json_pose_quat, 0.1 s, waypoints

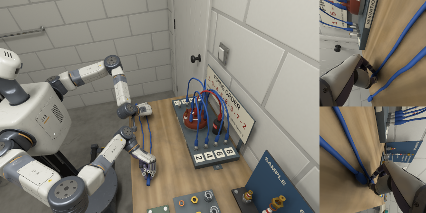R 568 -225 833, -4 -68 -73, 100 -7 0, 1, tips 14 36 124, 16 60 125, 6 44 70, -10 40 62, -21 39 56. L 545 185 834, -14 60 -79, -97 -23 -1, 2, tips 15 -35 124, 16 -60 125, 6 -44 71, -10 -40 62, -21 -40 56. Base. Camera 682 -582 1580, -4 74 -67, 99 -3 -10
{"right": {"position": [0.568, -0.225, 0.833], "rotation": [0.252, 0.680, 0.634, -0.268], "gripper": 0.001, "thumb": [0.014, 0.036, 0.124], "index": [0.016, 0.060, 0.125], "middle": [0.006, 0.044, 0.070], "ring": [-0.010, 0.040, 0.062], "little": [-0.021, 0.039, 0.056]}, "left": {"position": [0.545, 0.185, 0.834], "rotation": [0.202, -0.744, 0.585, 0.253], "gripper": 0.002, "thumb": [0.015, -0.035, 0.124], "index": [0.016, -0.060, 0.125], "middle": [0.006, -0.044, 0.071], "ring": [-0.010, -0.040, 0.062], "little": [-0.021, -0.040, 0.056]}, "base": [0.000, 0.000, 0.000]}

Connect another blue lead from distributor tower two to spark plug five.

{"right": {"rotation": [0.251, 0.680, 0.634, -0.270], "gripper": 0.000, "thumb": [0.018, 0.058, 0.115], "index": [0.020, 0.037, 0.115], "middle": [0.006, 0.044, 0.067], "ring": [-0.010, 0.040, 0.059], "little": [-0.021, 0.039, 0.054]}, "left": {"rotation": [0.202, -0.744, 0.584, 0.254], "gripper": 0.001, "thumb": [0.017, -0.052, 0.118], "index": [0.018, -0.043, 0.119], "middle": [0.006, -0.044, 0.068], "ring": [-0.010, -0.040, 0.059], "little": [-0.021, -0.039, 0.054]}, "base": [0.000, -0.001, 0.001]}
